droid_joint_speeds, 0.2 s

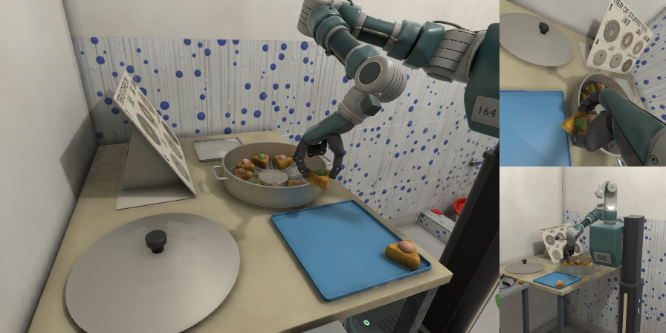R joints 111 41 -120 131 -114 88 -48, 435 -127 912, -7 7 -99, 76 -65 -10, 42, tips 15 17 124, 24 74 125, 6 74 126, -10 41 61, -21 40 55. Torso joints 651. Base. Camera 787 320 1194, -34 -83 -45, -93 37 3

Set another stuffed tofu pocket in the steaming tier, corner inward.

[0.28, 0.90, -0.35, 0.47, -0.36, -0.16, -0.61, 0.72, 0.000, 0.000, 0.000, 0.000, 0.000, 0.000, 0.000, 0.000, 0.000, 0.000, 0.000, 0.000, 0.000, 0.000, 0.000, 0.002, 0.000, 0.000, 0.00]
